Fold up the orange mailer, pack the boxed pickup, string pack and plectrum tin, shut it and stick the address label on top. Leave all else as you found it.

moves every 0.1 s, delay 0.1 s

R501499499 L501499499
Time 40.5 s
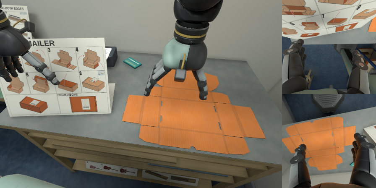C547 R528566317500600500403500523126t500425645i523574647m500574647r477574647e589485270 L422568332500600499597500477126t500576645i523426647m500426647r477426647e392488263

R501498499 L501497499
R501494498e500495501 L501493498e501494501
R501488498e500488501 L501488498e500488501
R500483498e500483501 L500483498e499483502
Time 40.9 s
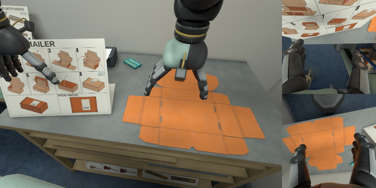C547 R528566316500600500403500523126t500425645i523574647m500574647r477574647e589485270 L422568332500600499597500477126t500576645i523426647m500426647r477426647e392488262

R500479499e499480501 L500478498e501480502
R501474499e498478499 L501474499e503477500
R501474499e499478499 L501474499e503477501
R501477498e499479500 L501476498e501478501
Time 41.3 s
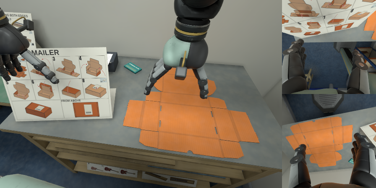C547 R528564317500600500403500523126t500425645i523574647m500574647r477574647e589485269 L422566332500600499597500477126t500576645i523426647m500426647r477426647e392488262

R501478498e499479501 L501478499e501479502
R501479499e499480501 L501479499e501480502
R501480499e499481501 L501480499e500480502
R501480499e499481501 L501480499e500480501
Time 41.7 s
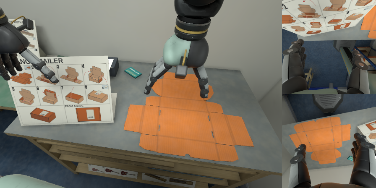C547 R528564317500600500403500523126t500425645i523574647m500574647r477574647e588485269 L422566332500600499597500477126t500576645i523426647m500426647r477426647e393488262

R501479498e499480501 L501479498e501480501
R501480498e499481501 L500479498e500480502
R501480498e500481501 L500479498e500480502
R500480499e499480501 L501479499e500480502
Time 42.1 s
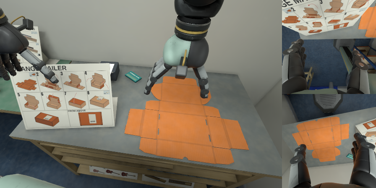C547 R528564317500600500403500523126t500425645i523574647m500574647r477574647e588485269 L422566332500600499597500477126t500576645i523426647m500426647r477426647e393488262

R501479499e499480501 L501479499e501480502
R501480499e500481501 L501480499e501480502
R501480498e500481501 L501480498e500480502
R501480498e499480501 L501479498e500480501
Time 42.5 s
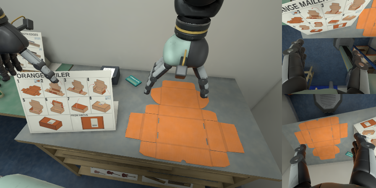C547 R528564317500600500403500523126t500425645i523574647m500574647r477574647e589485269 L422566332500600499597500477126t500576645i523426647m500426647r477426647e393488262

R501479498e499479501 L501478498e501479501
R501482498e500481502 L501481498e500480502
R501486499e501484504 L501487499e498484504
R501492499e500491503 L501493499e498491504
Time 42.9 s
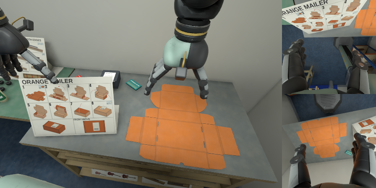C547 R528565317500600500403500523126t500425645i523574647m500574647r477574647e589485270 L422567332500600499597500477126t500576645i523426647m500426647r477426647e392488262

hold
hold
hold
hold
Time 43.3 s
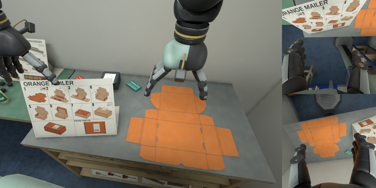C547 R528566317500600500403500523126t500425645i523574647m500574647r477574647e589485270 L422568332500600499597500477126t500576645i523426647m500426647r477426647e392488263

hold
Li500499500r500499500
Li500492496r500492496
Li500484492r500484492
Li500481489r500481489
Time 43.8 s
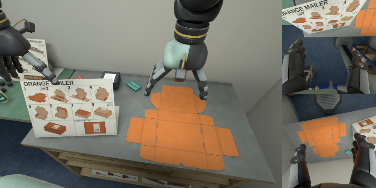C547 R528566317500600500403500523126t500425645i523574647m500574647r477574647e589485270 L422568332500600499597500477126t500576645i523424646m500426647r477424646e392488263

Li500485491r500485491
L501498498i500487491r500487491
Li500490493r500490493
hold
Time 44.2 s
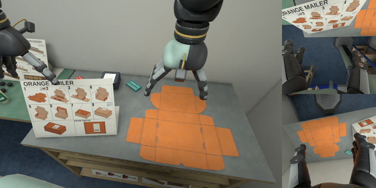C547 R528566317500600500403500523126t500425645i523574647m500574647r477574647e589485270 L422568332500600499597500477126t500576645i523404635m500426647r477404635e392488263

hold
Ri500502499r500502499 Li500498498r500498498
Ri500509496r500509496
Ri500514493r500514493
Ri500522487r500522487
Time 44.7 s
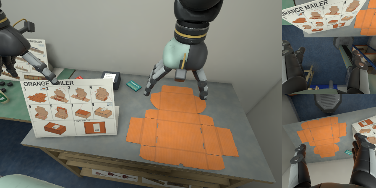C547 R528566317500600500403500523126t500425645i523576646m500574647r477576646e589485270 L422568332500600499597500477126t500576645i523399631m500426647r477399631e392488263

hold
Ri500513491r500513491
Ri500508494r500508494
Ri500506495r500506495
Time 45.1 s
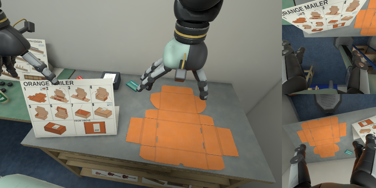C547 R528566317500600500403500523126t500424645i523597634m500574647r477597634e589485270 L422568332500600499597500477126t500576645i523399631m500426647r477399631e392488263

hold
Ri500501499r500501499
L500499498500499500500
L498500498501496499500
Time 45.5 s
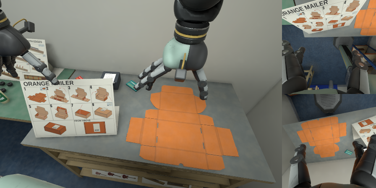C547 R528566317500600500403500523126t500424645i523603629m500574647r477603629e589485270 L422568332500600499597500477126t500576645i523399631m500426647r477399631e392488263

L496501497501493498500
L494501497501490497500
L493502497501488496500e492507494
L492504496501485496500e490508492
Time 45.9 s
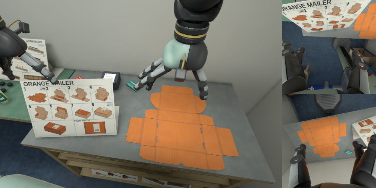C547 R528566317500600500403500523126t500424645i523602629m500574647r477602629e589485270 L420568332503600500599497487126t500576645i523399631m500426647r477399631e389490261

L492506495500482495500e487512492
L492507495500480494500e485516492
L491509496500478493500e483519491
L492511495499476491500e482522491
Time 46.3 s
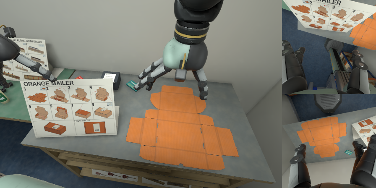C547 R528566317500600500403500523126t500424645i523602629m500574647r477602629e589485270 L416571331511599503599489513126t500576645i523399631m500426647r477399631e383496257

L495514495497475490500e481525493
L498515496496475490500e482527495
L501517497495474490500
L505519498493473489500
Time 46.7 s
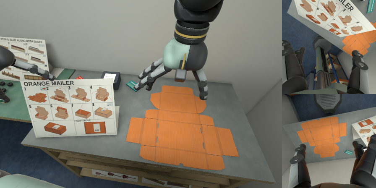C547 R528566317500600500403500523126t500424645i523602629m500574647r477602629e589485270 L414578330524597506584477549126t500576645i523399631m500426647r477399631e375507253

L509520499492473488500e484535502
L514520500490473488500e485537505
L519521501488474488500e487537509
L523520502487475488500e490537513
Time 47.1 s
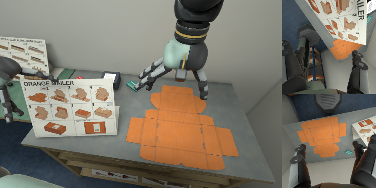C547 R529566317500600500403500523126t500424645i523602629m500574647r477602629e589485270 L418587330538592507551473582126t500576645i523399631m500426647r477399631e368522253

L528518504486477489500e493536518
L533517504484478490500e496533522
L536515504483479492500e499531526
L538513504483480493500e501529527
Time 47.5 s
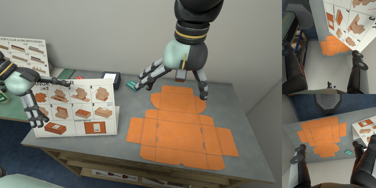C547 R529566317500600500403500523126t500424645i523602629m500574647r477602629e589485270 L430595331552585503514488598126t500576645i523399631m500426647r477399631e364538260

L540510502482481495500e504524530
L541507501482483497500e507519533
L541506501482484499500e510516534
L540504500483484501500e511511534
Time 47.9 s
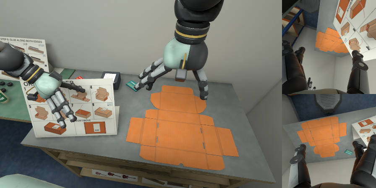C547 R529566317500600500403500523126t500424645i523602629m500574647r477602629e589485270 L447600333558581496485515598126t500576645i523399631m500426647r477399631e366548273

L538502499483485503500e514504534
L535501498484485505500e515498534
L532500497486485507500e516493532
L529500496487485508500e517490530
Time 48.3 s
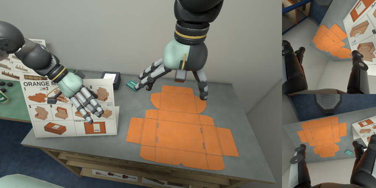C547 R528566316500600500403500523126t500424645i523602629m500574647r477602629e589485270 L464602333557581489462538584126t500576645i523399631m500426647r477399631e372551287

L524500497489485509500e519486527
L520500497491485510500e518483524
L516499498492485510500e518481521
L513499498493485511500e518480520
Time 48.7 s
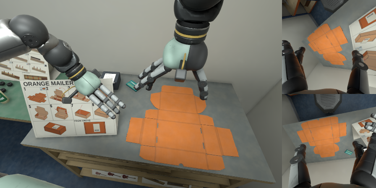C547 R528566316500600500403500523126t500424645i523602629m500574647r477602629e589484270 L474603332548587486439545566126t500576645i523399631m500426647r477399631e379545299

L509499499495485511500e516480516
L506499500497485510500e516480512
L504498501498486509500e516479510
L502498501499487509500e514478508
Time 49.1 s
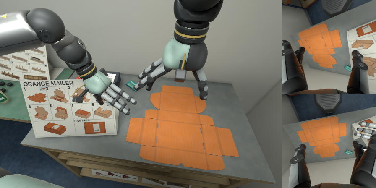C547 R528566316500600500403500523126t500424645i523602629m500574647r477602629e589484270 L478603332537592488419538545126t500576645i523399631m500426647r477399631e386536306

L501498501500488508500
L500498501500489507500e512484505
L499498502500490506500
L498498501501492505500e510488503
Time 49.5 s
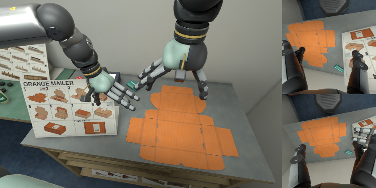C547 R528566316500600500403500523126t500424645i523602629m500574647r477602629e589484270 L478603334527596493408528528126t500576645i523399631m500426647r477399631e391528309

L499498501501494504500
L499498500501496503500e506491501
L499499499500497502500
hold
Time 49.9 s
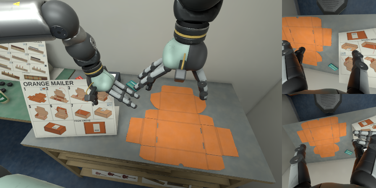C547 R528566316500600500403500523126t500424645i523602629m500574647r477602629e589484270 L477603335521598496404521519126t500576645i523399631m500426647r477399631e394523309

L501499499
hold
hold
hold
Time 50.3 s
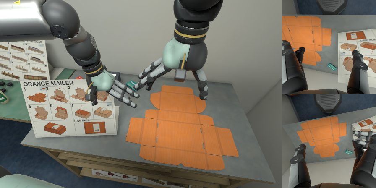C547 R528566316500600500403500523126t500424645i523602629m500574647r477602629e589484270 L477602335520598496404521518126t500576645i523399631m500426647r477399631e394523309

hold
L501499498
L502498497
hold
L501499498
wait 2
R515513508501500501500t500502500m500498500 L514507511499500498500t500498500i500498498m500503500r500498498
